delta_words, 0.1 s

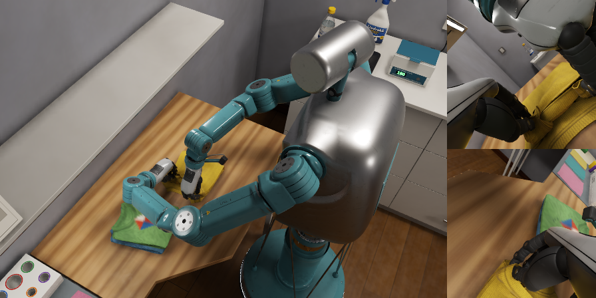R -46 1233 842, 18 94 27, -52 33 -79, 0, tips 17 47 121, 26 56 125, 4 52 124. L -137 1234 914, 22 88 41, -42 47 -78, 0, tips 20 -42 123, 22 -55 126, 5 -45 121. Base. Camera 1272, 3 76 64, 100 -4 0

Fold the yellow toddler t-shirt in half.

R left 4 down 7 near 4 tipnear 2 tipleft 1t500508496i495489496m500498499 L left 3 down 6 near 3 tipnear 3 tipleft 1t497485493i499512495m499496502
